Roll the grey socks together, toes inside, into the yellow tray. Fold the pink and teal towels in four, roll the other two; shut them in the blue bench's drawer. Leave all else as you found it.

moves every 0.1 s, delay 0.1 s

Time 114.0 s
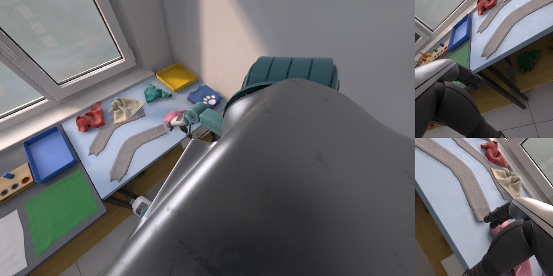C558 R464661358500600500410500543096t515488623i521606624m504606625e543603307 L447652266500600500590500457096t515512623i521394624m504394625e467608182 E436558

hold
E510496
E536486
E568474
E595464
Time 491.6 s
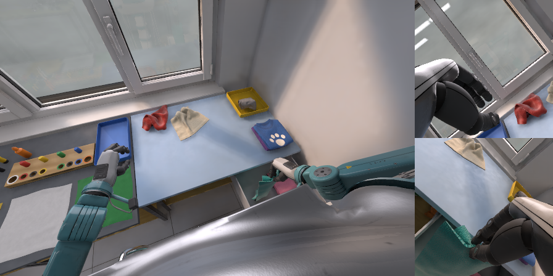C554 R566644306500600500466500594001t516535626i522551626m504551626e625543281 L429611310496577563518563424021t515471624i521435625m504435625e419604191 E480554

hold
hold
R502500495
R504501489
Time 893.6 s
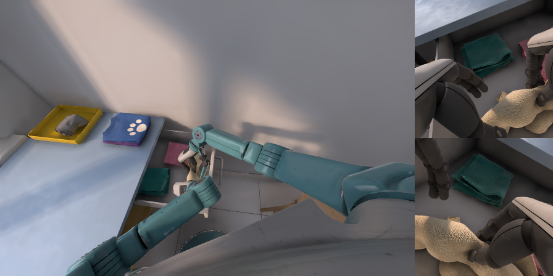C554 R479665321521592467403524508006t516531626i522551626m504552626e546593297 L479656300515593534598482506064t515493624i521414626m504414626e442604239 E480554

L502514506e506493514
L501514506500499501500e505496509
L501514505e506498504
L501511503
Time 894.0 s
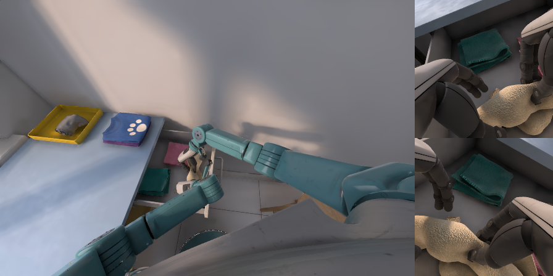C554 R479665321521592467403524508006t516531626i522551626m504552626e546593297 L480662302511593534598485510064t515493624i521414626m504414626e445601244 E480554

L500508502
L500505501
hold
hold
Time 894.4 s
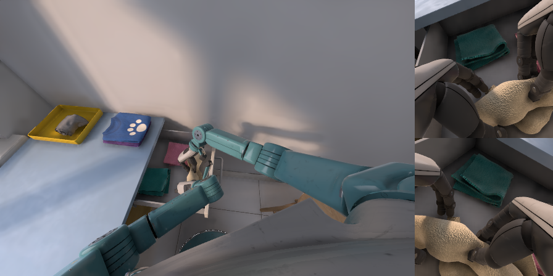C554 R479665321521592467403524508006t516531626i522551626m504552626e546593297 L480665303511593534598485510064t515493624i521414626m504414626e447600245 E480554

hold
Lt500494500i500504500m500505500
hold
L500500501t500495500i500504500m500505500
Lt500496500i500505500m500505500
Lt500496500i500505500m500505500
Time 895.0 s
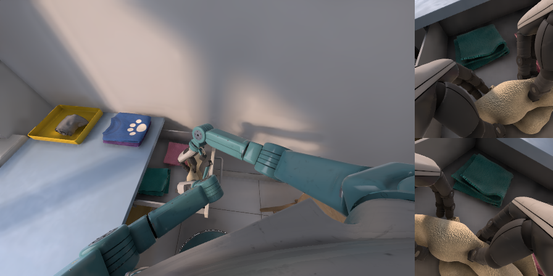C554 R479665321521592467403524508006t516531626i522551626m504552626e546593297 L480665303511593534598484510054t515487624i521418626m504419626e447600245 E480554

Lt500496500i500505500m500505500
Lt500496500i500505500m500506500
Lt500496500i500506500m500505500
Lt500496500i500506500m500506500
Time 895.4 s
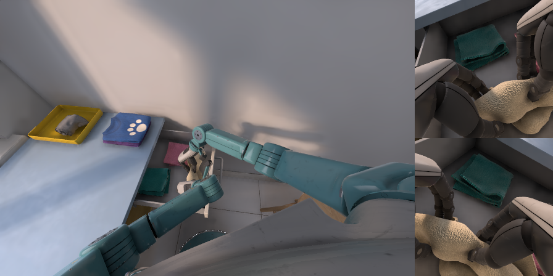C554 R479665321521592467403524508006t516531626i522551626m504552626e546593297 L480665303511593534598484510042t515483624i521425626m504426626e447600245 E480554

Lt500496500i500506500m500506500
Lt500496500i500506500m500506500
Lt500496500i500506500m500506500
Lt500496500i500506500m500506500
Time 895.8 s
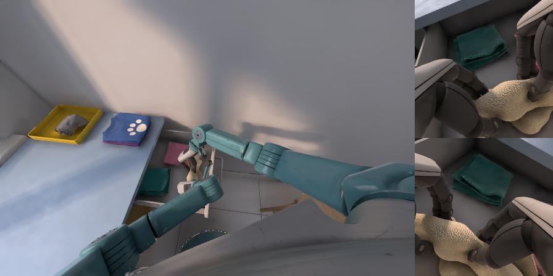C554 R479665321521592467403524508006t516531626i522551626m504552626e546593297 L480665303511593534598484510030t515478624i521432626m504433626e447600245 E480554

Lt500496500i500506500m500506500
Lt500496500i500506500m500506500
Lt500495500i500507500m500506500
Lt500495500i500507500m500506500
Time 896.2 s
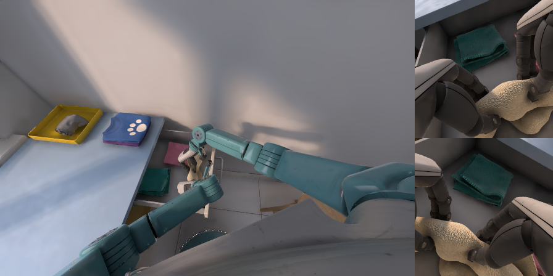C554 R479665321521592467403524508006t516531626i522551626m504552626e546593297 L480665303511593534598484510019t515474624i521440626m504440626e447600245 E480554

Lt500495500i500507499m500506499
Lt500495500i500508499m500506499
Lt500494500i500507499m500506500
Lt500493500i500507499m500505500
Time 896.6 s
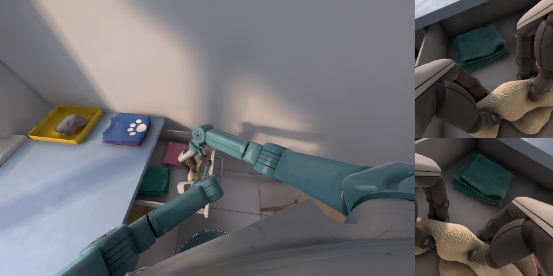C554 R479665321521592467403524508006t516531626i522551626m504552626e546593297 L480665303511593534598484510009t515471625i522446626m504447626e447600245 E480554

Lt500497499i499507498m500506499
Lt500490498m500504498
Lt501484496i499509497m500505497
Lt501480495i499511496m501506497
hold
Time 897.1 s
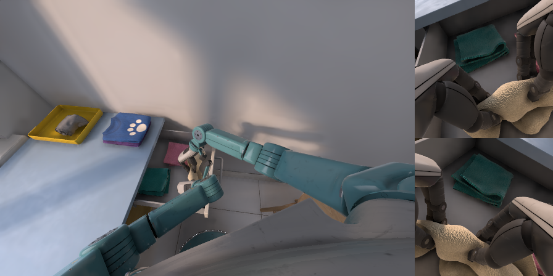C554 R479665321521592467403524508006t516531626i522551626m504552626e546593297 L480665303511593534598484510006t515471626i522449626m504449626e447600245 E480554

Lt501481495
hold
L500501500
hold
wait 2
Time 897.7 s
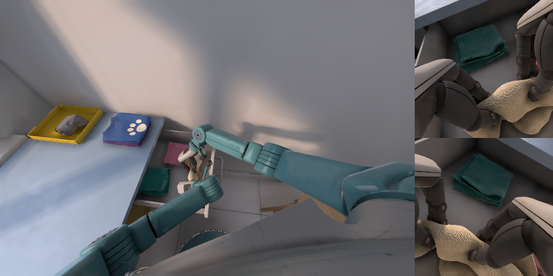C554 R479665321521592467403524508006t516531626i522551626m504552626e546593297 L480666303511593534598484510006t516470626i523450626m505449627e447600245 E480554

hold
L500501500
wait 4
L500501500
hold
hold
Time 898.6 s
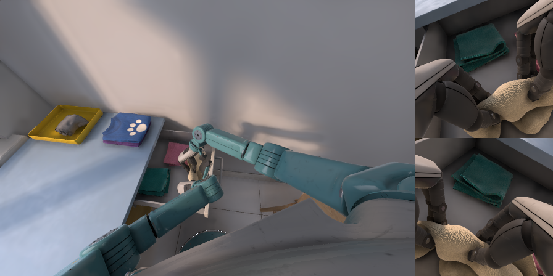C554 R479665321521592467403524508006t516531626i522551626m504552626e546593297 L480666303511593534598484510006t516470626i523450626m505449627e447600245 E480554

hold
L500501501
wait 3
L500499500
R500499500e505504503 Le497505501
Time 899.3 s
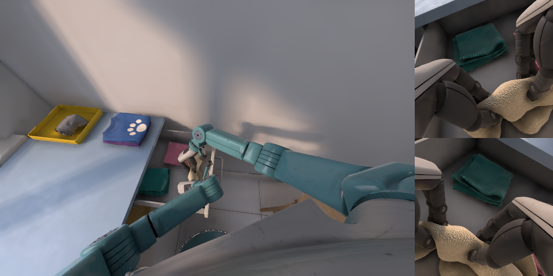C554 R479665321521592467403524508006t516531626i522551626m504552626e546593297 L480666303511593534598484510006t516470626i523450626m505449627e447600245 E480554

Re508511505 Le495511503
Re510516505 Le493516503
Re510518506 Le493518504
Re510519506 Le494519504
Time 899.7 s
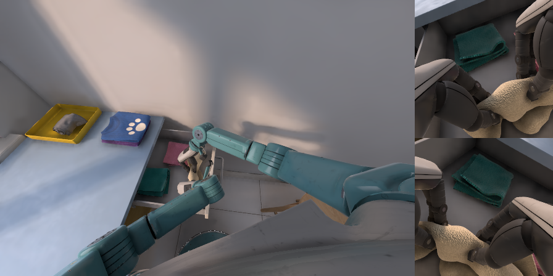C554 R479661320521592467403524508006t516531626i522551626m504552626e549593296 L481663302512593534598484510006t516470626i523450626m505449627e446601244 E480554

R500500500e508517506 Le495518504
R500501500e506514505 L500501500e496514504
Re503509503 Le498509503
hold
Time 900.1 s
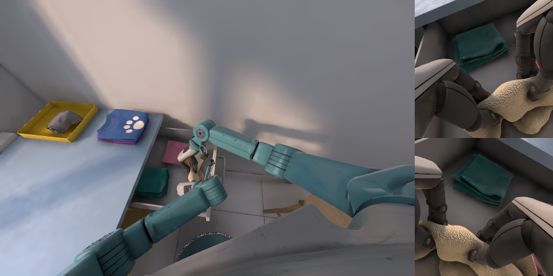C554 R481654317521592468403524508006t516531626i522551626m504552626e554593296 L482656299512593534598484510006t516470626i523450626m505449627e445601242 E480554

hold
hold
hold
hold
Rt500511496i499496498m500501498
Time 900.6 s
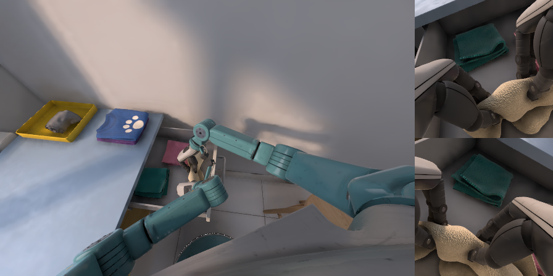C554 R481653316521592467403524508006t516531626i522551626m504552626e554593296 L482655298511593534598484510006t516470626i523450626m505449627e445601242 E480554

Rt499501498i499509500m500511499
R500500500t499494499i499516500m501513499
Rt500493500i499517499m501514500
Rt500492500i500515498
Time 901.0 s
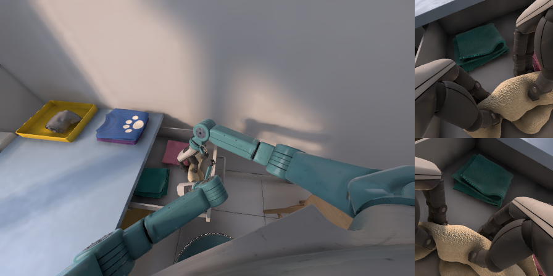C554 R481653316520592467403524508019t515528624i521562626m504563625e554593296 L482655298511593534598484510006t516470626i523450626m505449627e445601242 E480554

Rt500497500i500505499
hold
Ri500498501
Rt500501500
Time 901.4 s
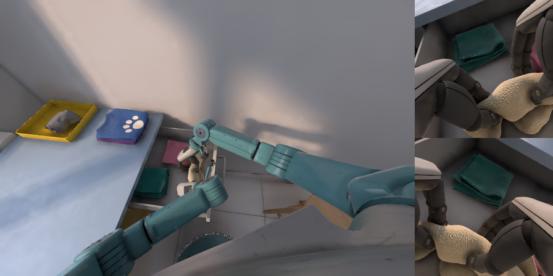C554 R481653316520592467403524508032t515524625i521571625m505570625e554593296 L482655298511593534598484510006t516470626i523450626m505449627e445601242 E480554

Ri500499500
R500499500
hold
hold
hold
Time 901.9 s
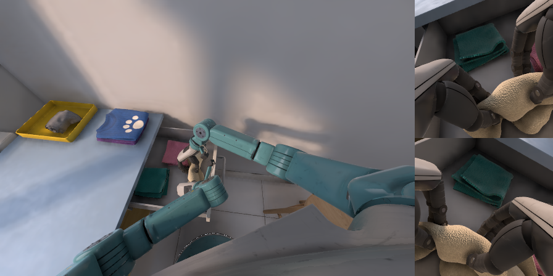C554 R481653316520592467403524508030t515524625i521569625m505570625e555593296 L482655298511593534598484510006t516470626i523450626m505449627e445601242 E480554

R499500500
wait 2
R500499501
R500492502501499501500
R500486504502499502500
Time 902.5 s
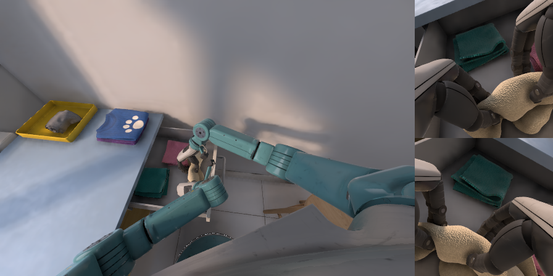C554 R480653316520592467403524508030t515524625i521569625m505570625e554593296 L482655298511593534598484510006t516470626i523450626m505449627e445601242 E480554

R499483505503500502500
R499483505502500502500
R500489504
hold
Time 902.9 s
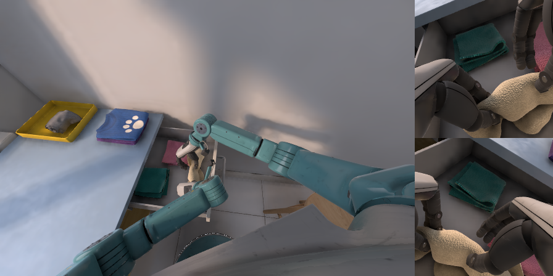C554 R480646318518594471403521508030t515524625i521569625m505570625e556592297 L482655298511593534598484510006t516470626i523450626m505449627e445601242 E480554

hold
hold
hold
R498500504502500501500t500506500i500495500m500494500
R495500509504500502500i500490500m500490500
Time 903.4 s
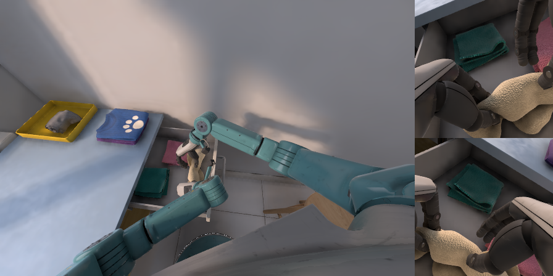C554 R480645319518594471402521508030t515525625i521569625m505570625e557592298 L482655298511593534598484510006t516470626i523450626m505449627e445601242 E480554

R493499515505500504500t500505500i500495500m500495500
R491499519507500505500t500505500i500495500m500495500
R490499521508501505500t500505500
R490500520508501505500t500503499i500497499m500498499
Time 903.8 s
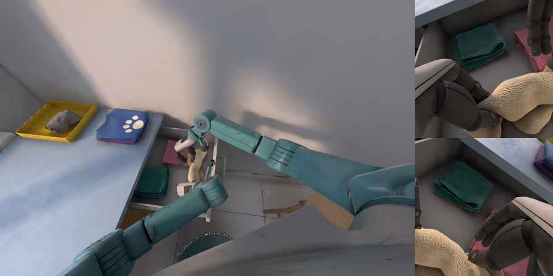C554 R477645326512597479401514509015t515532625i521561625m505561626e555591298 L482655298511593534598484510006t516470626i523450626m505449627e445601242 E480554

R490502519507500506500t500502500i500499500m500499500
R489505519507500505500
R489507519507500505500
R489508518507500505500
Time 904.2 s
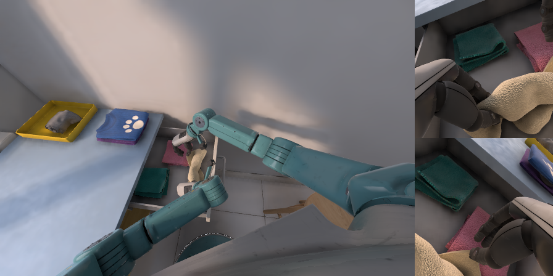C554 R473646334506599488401507511011t515534625i521560625m505560625e552590299 L482655298511593534598484510006t516470626i523450626m505449627e445601242 E480554

R491512515507500504500
R493515511506500502500
R496515506505500501500
R499513503
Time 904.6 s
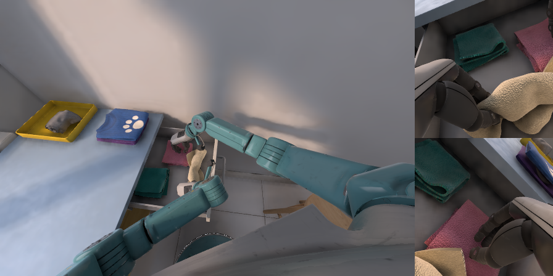C554 R468652341500600498401500511010t515534625i521560625m505560626e548590299 L482655298511593534598484510006t516470626i523450626m505449627e445601242 E480554

R500508500502500500500
hold
Rm499500500
hold
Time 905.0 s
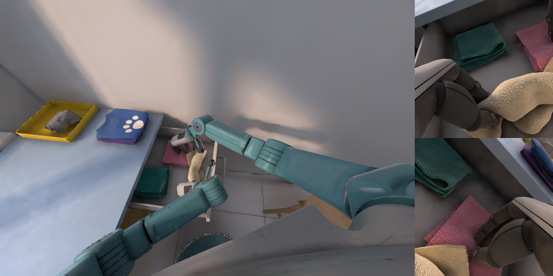C554 R468654341500600500401500511010t515535625i521559625m504559625e547591298 L482655298511593534598484510006t516470626i523450626m505449627e445601242 E480554

hold
R499502501
R497503501i501500500
R493503501500500501500
R490502501t499499499
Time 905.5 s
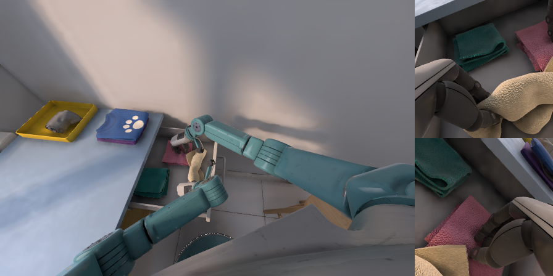C554 R467655342500600500401500511009t515534625i521559625m504559625e546590298 L482655298511593534598484510006t516470626i523450626m505449627e445601242 E480554

R488501501500500502500
R488501501500500502500
R488501501500500502500i500501500m501501500
R487501501500500502500i499500500m501500500
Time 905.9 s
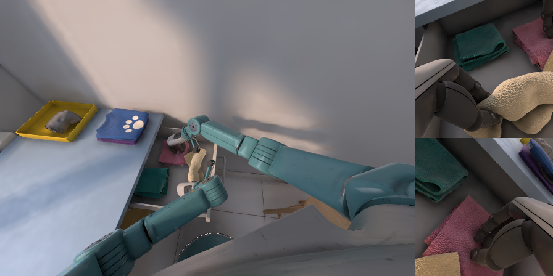C554 R462655342497600500401497511010t515533624i522559625m504559625e541589298 L482655298511593534598484510006t516470626i523450626m505449627e445601242 E480554

R488501501501500502500t501504499i499498499m500499499
R488501501501500502500t501508498i499495498m500498499
R488501501500500502500t502510497i500494498m500497499
R487501501500500502500
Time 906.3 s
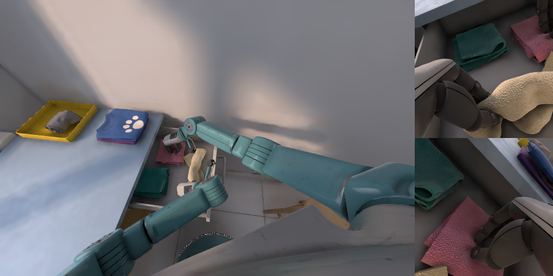C554 R457655342494600501401494511004t515537623i521555624m504557624e537588298 L482655298511593534598484510006t516470626i523450626m505449627e445601242 E480554

R488501501500500502500
R488500502500500502500t500503499i500499500
R488500502501500502500t500502500
R489501501501500502500t500501500i500500501
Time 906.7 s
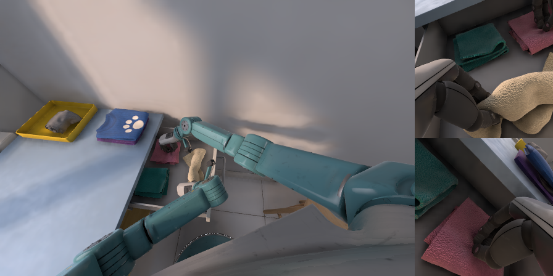C554 R452655343492600501401491511000t516541622i521553623m504556624e531585298 L482655298511593534598484510006t516470626i523450626m505449627e445601242 E480554

R491501500t500500501m500500501e490492502
R493500501t500499501i500501501e493492503
Rt500498501
Rm500499500
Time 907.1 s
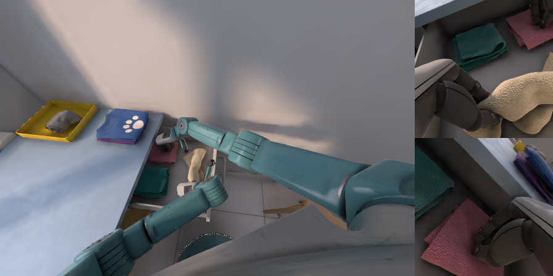C554 R449655343490599501401490511000t516540623i521554624m504556625e526582299 L482655298511593534598484510006t516470626i523450626m505449627e445601242 E480554

hold
Rt499498501i500502501
hold
R500498500t499495501i500504501m500503501
R501493500500500498500t500485502i500515502m499514502
R503486500499500496500t500475501i500521501m500520501e513498508
